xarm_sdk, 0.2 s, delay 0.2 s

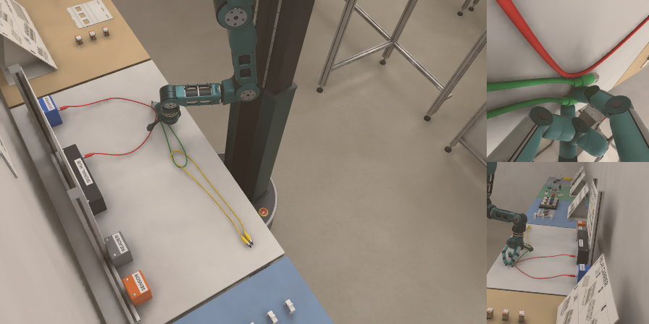R 192 -220 870, -28 -71 -65, -24 -61 76, 21, tips 0 29 106, 14 8 155, -10 6 154. Base. Camera 801 755 2256, -42 -35 -84, -75 65 10
arm.set_servo_cartesian([192.5, -220.1, 869.9, 130.6, 0.2, -21.5])
arm.set_gripper_position(123)
arm.move_thumb(0.0, 29.4, 106.4)
arm.move_index(13.6, 7.9, 154.9)
arm.move_middle(-10.3, 5.9, 153.9)
base.move(0.0, 0.0, 0.0)

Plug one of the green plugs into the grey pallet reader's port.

arm.set_servo_cartesian([193.3, -220.9, 877.8, 130.9, 0.0, -21.5])
arm.set_gripper_position(34)
arm.move_thumb(0.0, 29.4, 107.1)
arm.move_index(10.8, 6.0, 153.7)
arm.move_middle(-1.4, 1.0, 148.9)
